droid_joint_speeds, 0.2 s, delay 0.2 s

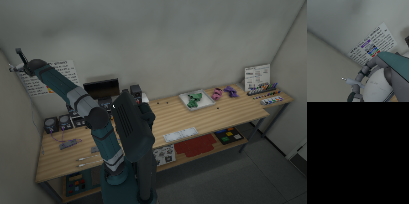R joints 52 1 74 39 103, 449 -453 822, 94 -26 -20, -32 -86 -40, 1, tips 18 34 106, 19 56 108, 7 45 62. Torso joints 744. Base. Camera 44 494 1282, -28 -70 -66, -94 34 3

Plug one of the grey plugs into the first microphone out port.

[0.02, -0.02, 0.01, 0.00, 0.00, 1.00, 0.000, 0.000, 0.000, 0.000, 0.000, 0.000, 0.000, 0.000, 0.000, 0.000, 0.158, 0.000, -0.01]
